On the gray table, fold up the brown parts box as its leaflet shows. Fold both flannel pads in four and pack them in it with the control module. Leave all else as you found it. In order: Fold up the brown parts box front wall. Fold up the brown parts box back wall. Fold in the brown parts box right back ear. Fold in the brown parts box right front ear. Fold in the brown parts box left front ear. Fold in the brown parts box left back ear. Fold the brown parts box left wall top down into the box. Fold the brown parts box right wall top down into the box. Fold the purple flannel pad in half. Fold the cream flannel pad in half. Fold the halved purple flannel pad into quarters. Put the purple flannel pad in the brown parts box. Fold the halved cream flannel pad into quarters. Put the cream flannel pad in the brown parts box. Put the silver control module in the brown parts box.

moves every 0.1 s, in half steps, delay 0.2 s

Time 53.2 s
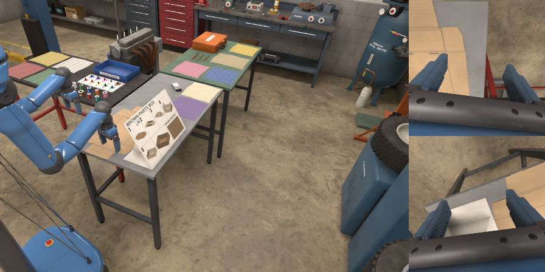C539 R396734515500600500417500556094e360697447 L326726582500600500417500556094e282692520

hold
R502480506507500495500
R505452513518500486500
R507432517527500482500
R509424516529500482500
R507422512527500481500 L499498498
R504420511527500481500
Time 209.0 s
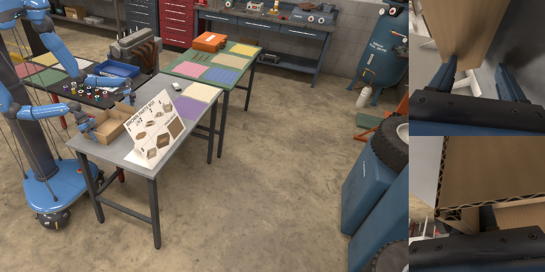C539 R357768567548585478539501592014e251719564 L390760643522538410518589542064e305716669

hold
hold
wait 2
L504502500
hold
hold
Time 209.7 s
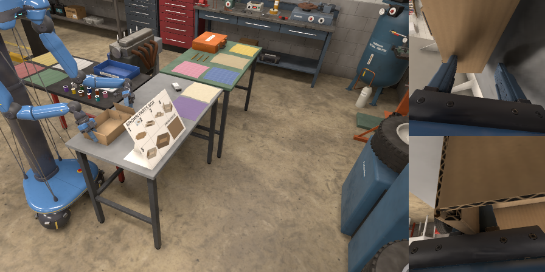C539 R357768567548585478539501592014e251719564 L389760641521538410518589542064e304716668

hold
L499504492495500504497
L496506484490500506494
L494506479489500504500
L494502481493500503500
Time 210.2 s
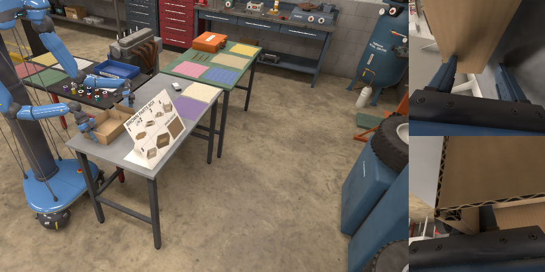C539 R357768567548585478539501592014e251719564 L389760640521537409517590540064e304716668

L497498486498500501494
L499492492502500499496
L499492492504500499500
L499490492504500499500
L498490490506500498500
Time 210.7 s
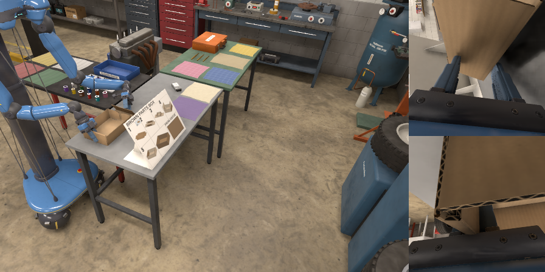C539 R357768567548585478539501592014e251719564 L387759636520533408515592536053e303717667

L497490488507500497500
L496490484509500496500
L495492483509500496500
L494494481509500496500
L494494481509500496504
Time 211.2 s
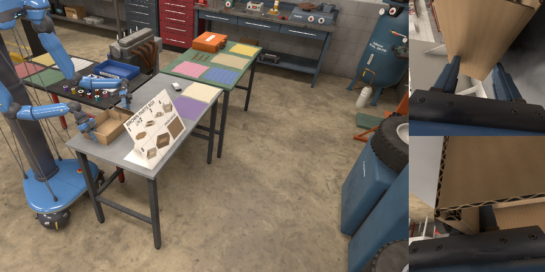C539 R357768567548585478539501592014e251719564 L386756633522538410518589542055e298718665

L494496479509502496500
L494498479511502496505
L494500479512500497500
L494500481512500497500
L497500486507500497500
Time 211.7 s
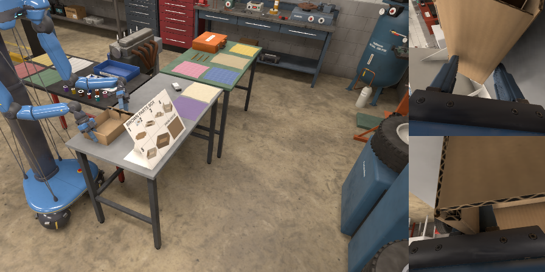C539 R357768567548585478539501592014e251719564 L384754628523546415522583551060e293719662

hold
hold
hold
L498502490507500497503
L494504481515500494505
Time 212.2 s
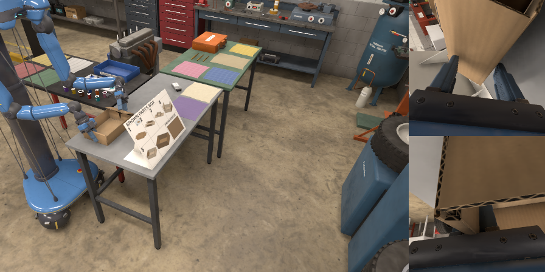C539 R357768567548585478539501592014e251719564 L383754626525550417523580555060e290720661

L493506477517500493500
L493508477517500493507
L494510479517502493500
L495510483515500494500
L496510484511500496500
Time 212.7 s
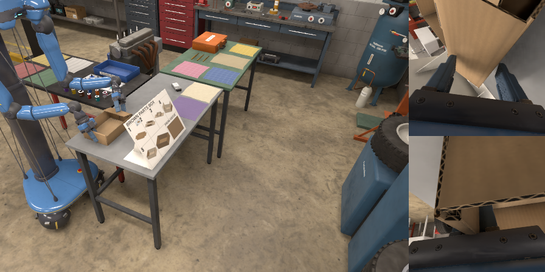C539 R357768567548585478539501592014e251719564 L381755621528559424528570565067e286720659

L497510486511500496500
L498510490510500498500
L501510491510500498494
L502510495515500494500
L501512497522500491493
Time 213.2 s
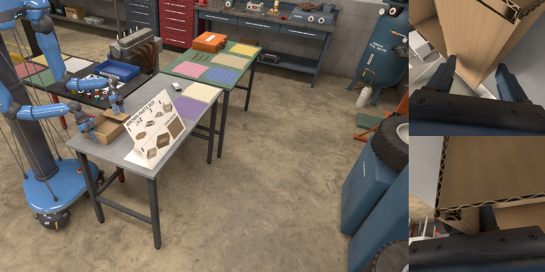C539 R357768567548585478539501592014e251719564 L379756618531566432530561573068e282721659

L502512499526500490500
R501514497 L504512500526500490500
L504512500526500490493
L503512503528500489500
L503510503528500489493
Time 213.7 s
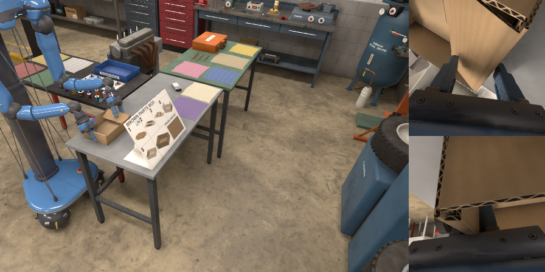C539 R357768567548585478539501592014e251719564 L379759618538576448535541584057e279721658

L503510503526500490500
L503508501517500493493
L503506501506500500494
hold
hold
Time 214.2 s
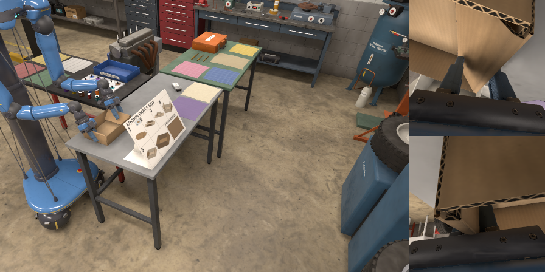C539 R357768567548585478539501592014e251719564 L380761619545582464538519591043e277721659

hold
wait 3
L503506501507502497493
L503508503517502493500
L504510505517500493500
L504512505511500496493
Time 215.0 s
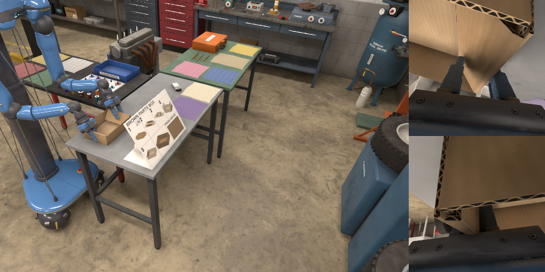C539 R357768567548585478539501592014e251719564 L380761619546583467539515591042e277721659

L506518504512500497500
L505522502514500497495
L506522504509500496496
L505524502504500499494
L503516503
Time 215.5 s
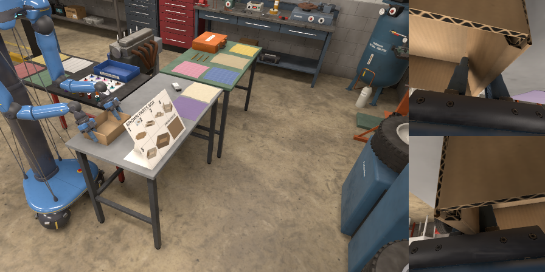C539 R357768567548585478539501592014e251719564 L381764620550583478539501592029e276721659

L505512507503498501500
L506510509
L506510510504500500493
L507510512506500500500
L508510514
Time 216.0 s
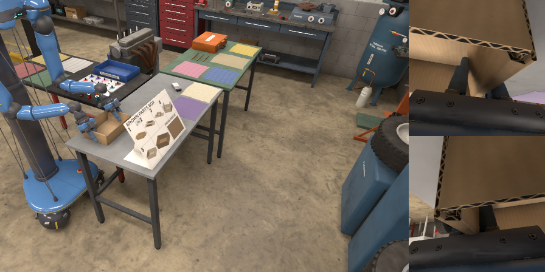C539 R357768567548585478539501592014e251719564 L381765620551583478539500592029e276721659

L508510514508498499500
hold
L507510512508498499500
hold
hold
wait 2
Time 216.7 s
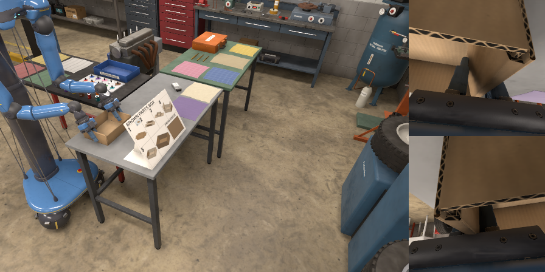C539 R357768567548585478539501592014e251719564 L381765621551583478539500592028e276721659

L507508512508498499490
L507506512
L508502510
L508500510
L508500510507498497490
L507498508507498497490
L507500506507500497490
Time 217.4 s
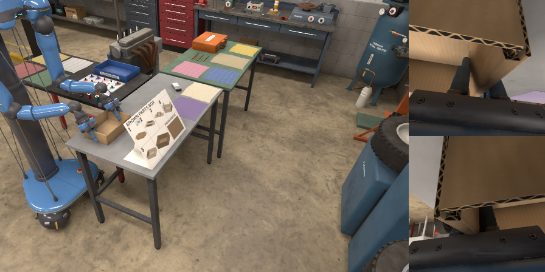C539 R358768568548585478539501592014e251719565 L381765621551584478539500592024e276721659

L507500506506500498490
L504502505506498500490
L504502505506498500491
L503502503506498498491
L503502503506500498492
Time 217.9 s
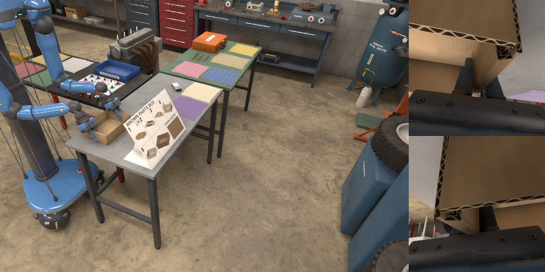C539 R358768568548585479539501592014e251719564 L381764622551584479539499592017e276721659

L503502501506500498492
hold
hold
hold
hold
hold
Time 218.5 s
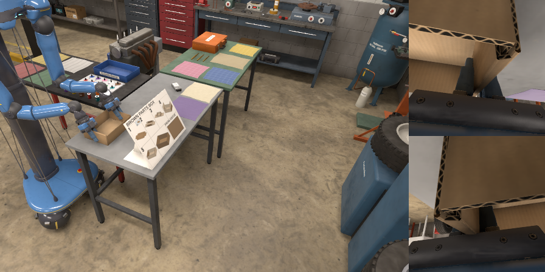C539 R358768568548585478539501592014e251719564 L382764622551583480539498592015e276721659

L503502501507500497500
L503502503511500496500
L504502505513500495500
L504502505515498494500
L504502505516498496500
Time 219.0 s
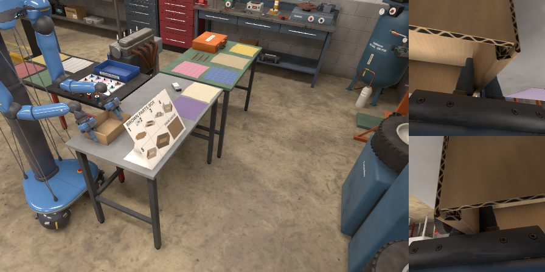C539 R358768568548585479539501592014e251719564 L382764622552583481539496592015e276721659

L503502503512500497500
L503502503512500497500
L503502503509500496500
hold
L503502503508498499500
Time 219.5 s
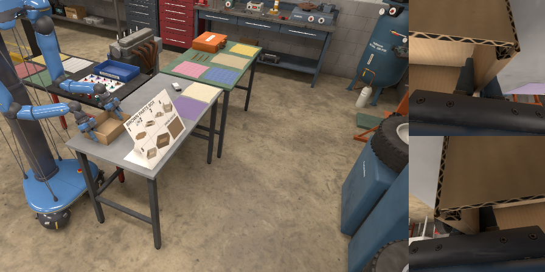C539 R357768567548585479539501592014e251719564 L382764623554583487539489591015e276721659

hold
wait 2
L503504501506500498507
L503506501504500500500
L503508501503498501500
L502510499501498502500
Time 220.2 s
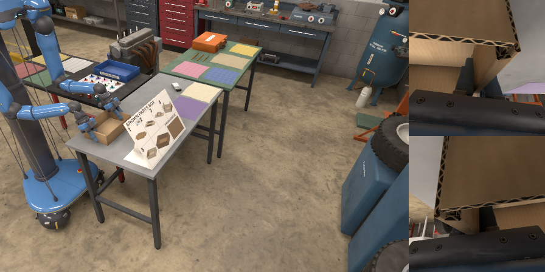C539 R357768567548585479539501592014e251719564 L382764623554583487539489591016e276721659

L502512499
L502516499498500501500
L502522499498500501500
L502524499
L503524501501500502500
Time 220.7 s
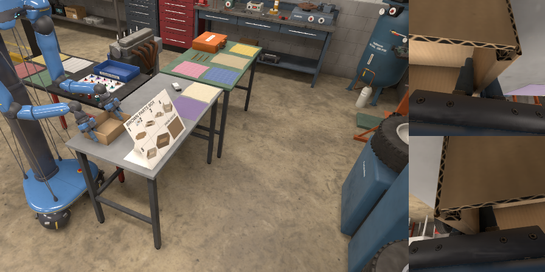C539 R358768568548585478539501592014e251719565 L382765623554583486539491592017e276721659

L503526501
L503526501
L502528499
L502532499
L502532499
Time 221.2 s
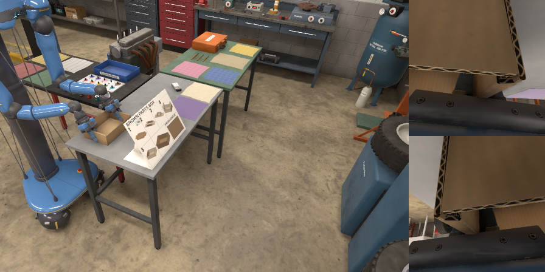C539 R357768567548585478539501592014e251719565 L382768623553584485539492592016e276721659

L504534499
hold
hold
L504534500
hold
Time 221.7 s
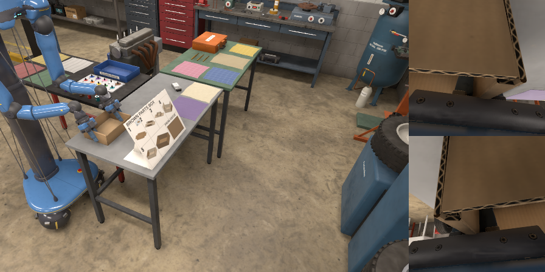C539 R357768567548585478539501592014e252719565 L382768623552584485539492592016e277721659

hold
hold
R505510496497500497500 L504528499497500497504
R507504497499500496516 L503522497495500498500
R509502496500500496500 L502516495493500499500
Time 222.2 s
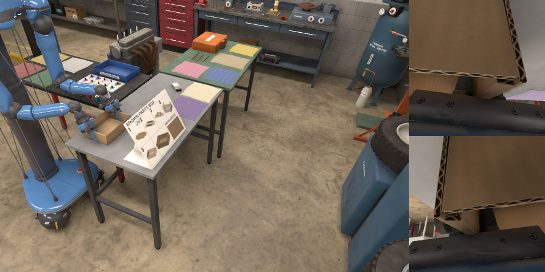C539 R357768567548585478539501592014e252719565 L382768623552584485539492592016e277721658

R510498498500500496522 L502510495493502499500
R507494497 L502506495493502499504
R506488498499500496525 L502504495492502497500
R498472501 L503504497494502496504
R493448503 L501504497
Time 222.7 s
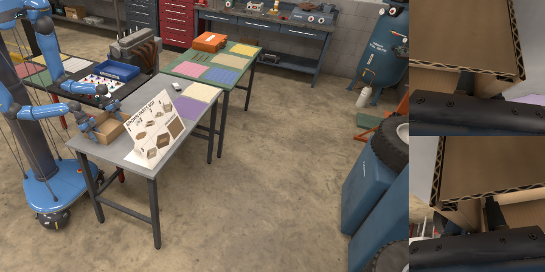C539 R358767567550584479539500592037e251719564 L382768623549585481538498592014e277721659

R489432504
R486426508500500500505
R482424509
R476428505
R465450477499502503500
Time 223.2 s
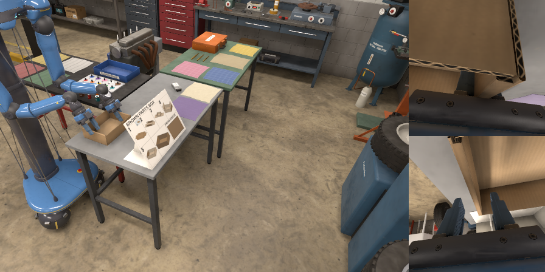C539 R356753568550584479539499592045e250719564 L382768622550584480539499592014e276721659

R455474447500502506505
R449484432503502507500
R448486430502502506500
R449486432502502506500
R449486432502502506505
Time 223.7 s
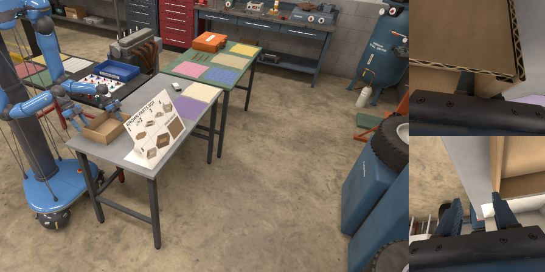C539 R344740558547586480540500592050e244720562 L382768622550584480539499592014e276721659

R449484432502502506500
R450484434500502506500
R452484433500502506500
R450486434502502506505
R450486434502502506500
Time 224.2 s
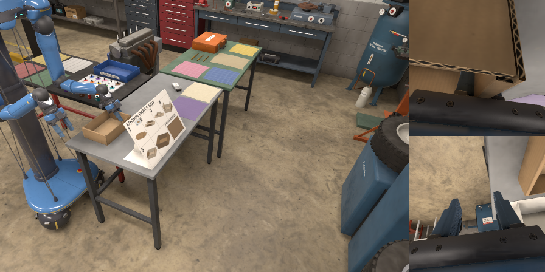C539 R329735539542589481541500591055e235721560 L382768622550584480539499592014e276721659

R453486437500502506500
R472490462
R491496489501500502500
hold
hold
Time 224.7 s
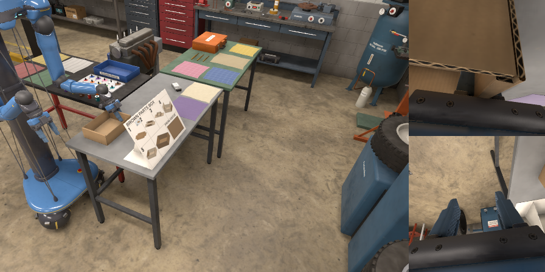C539 R318732525539591483542500591060e233721560 L382768622550584480539499592014e276721659

hold
hold
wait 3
L502494499
L503482503
L510474513
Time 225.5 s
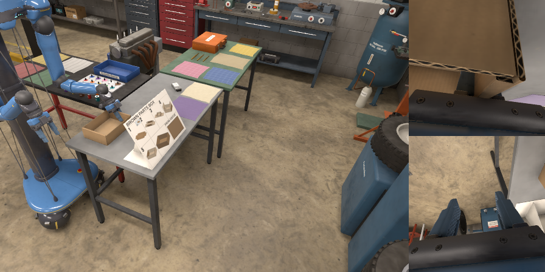C539 R318732525538591483542500591060e233721560 L382768622549585480539499592014e277721659

L517474526
L529482545500500500500
L540490562
L545496568
L543498569
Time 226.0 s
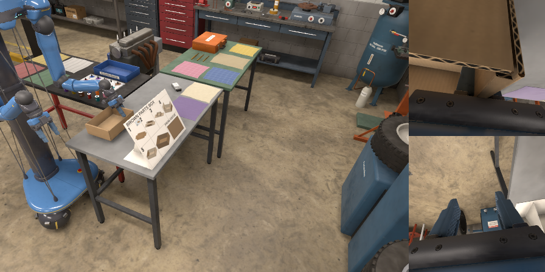C539 R318732525538591483542499591060e233721560 L387763630551584479539499592014e278721658

L542498567
L542496567
L543494569
L543496569
L542498567
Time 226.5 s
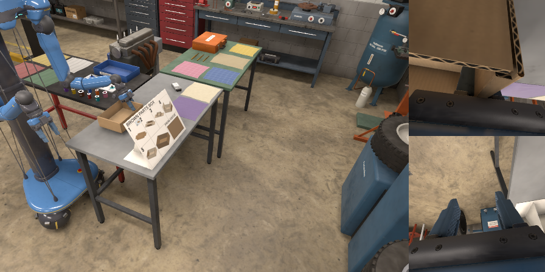C539 R318732525538591483542500591060e233721560 L399762649551584479539499592014e288720659

L544498566
L545498570
L545500575
L547502574
L547502574
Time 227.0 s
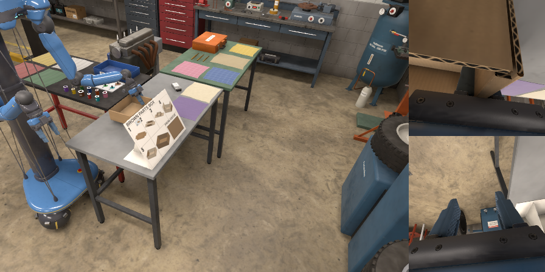C539 R318732525538591483542500591060e233721560 L411762668551584479539499592014e302717663

L546502572
L545502575
L547500574
L544502573
L542510567
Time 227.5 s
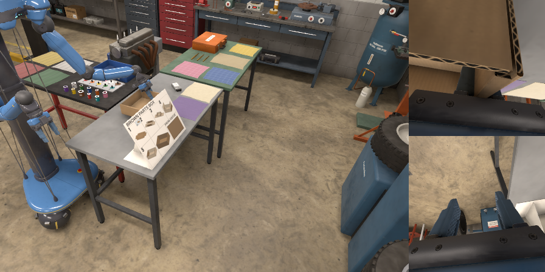C539 R318732525538591483542500591060e233721560 L425763689551584479539499592014e318710673

L536518559
L525518540
L511516522
L503514507
L501510502
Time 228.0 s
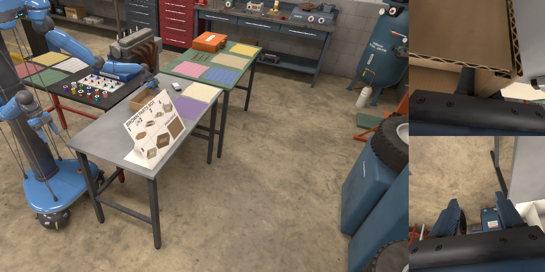C539 R318732525538591483542500591060e233721560 L434766704551584479539499592014e334696684

hold
L499508498
hold
hold
L499504498499500496506
